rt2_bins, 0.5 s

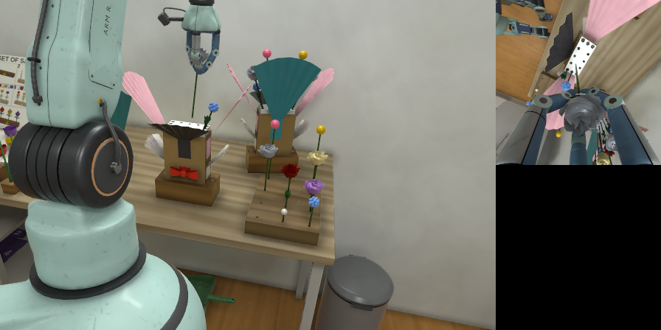R 398 -267 339, -1 0 -100, 87 -49 -1, 0, tips 0 -10 147, 10 6 147, -2 2 146. Base. Camera -524 -73 570, 83 -31 -47, -31 -95 7

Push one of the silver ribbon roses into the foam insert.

0 126 119 125 135 123 128 239 128 133 125 122 125 124 134 124 123 128 128 128
